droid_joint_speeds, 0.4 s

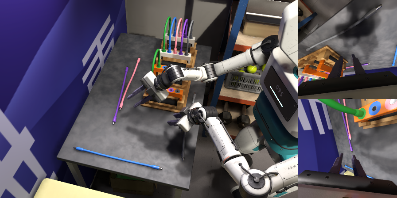R joints 48 16 -30 93 9 -95 -26, 666 -221 154, 67 -17 -73, -54 57 -62, 36. L joints 80 15 -91 97 61 -54 44, 494 -129 96, 33 -53 -78, 73 67 -14, 36. Torso joints 301. Base. Camera 720 573 1120, -10 -63 -77, -99 16 0

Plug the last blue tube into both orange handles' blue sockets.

[0.51, -0.17, -0.18, -0.86, 0.22, 0.09, -0.62, 0.72, 0.09, -0.08, 0.02, -0.14, 0.34, -0.27, -0.09, 0.72, 0.000, 0.000, 0.000, 0.000]
